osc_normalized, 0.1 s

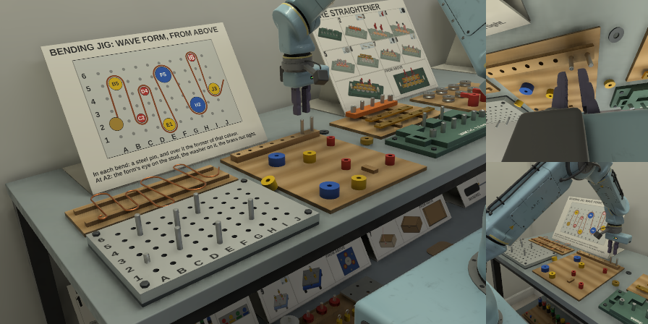R 624 -87 82, -1 0 -100, 3 -100 0, 16. Camera -156 589 368, 78 -51 -37, -57 -82 -6

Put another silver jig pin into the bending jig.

[0.001, -0.005, -0.001, 0.000, 0.000, 0.000, 0.56]
